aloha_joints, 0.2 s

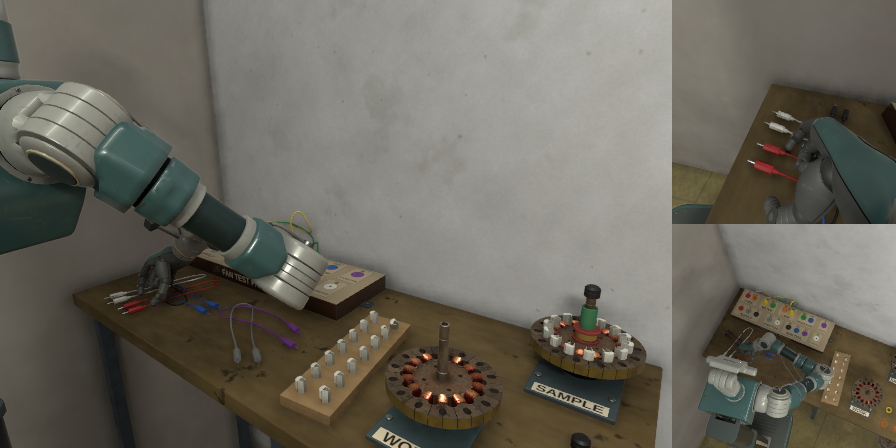R joints 41 30 -73 110 75 -58 2, 304 112 28, -47 13 -87, 29 96 -1, 42, tips 15 8 118, 15 86 118, 6 44 74, -10 40 66, -21 39 60. Torso joints 758. Base. Camera -244 -690 439, 84 47 -28, 48 -88 -3
[0.711, 0.516, -1.267, 1.925, 1.316, -1.011, 0.040, 0.44, 0.015, 0.008, 0.118, 0.015, 0.086, 0.118, 0.006, 0.044, 0.074, -0.010, 0.040, 0.066, -0.021, 0.039, 0.060, 0.758, 0.000, 0.000, 0.000]

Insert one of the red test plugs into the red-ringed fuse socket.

[0.725, 0.514, -1.286, 1.959, 1.285, -1.064, 0.135, 0.44, 0.015, 0.008, 0.118, 0.015, 0.086, 0.118, 0.006, 0.044, 0.074, -0.010, 0.040, 0.065, -0.021, 0.039, 0.060, 0.758, 0.000, 0.000, 0.000]
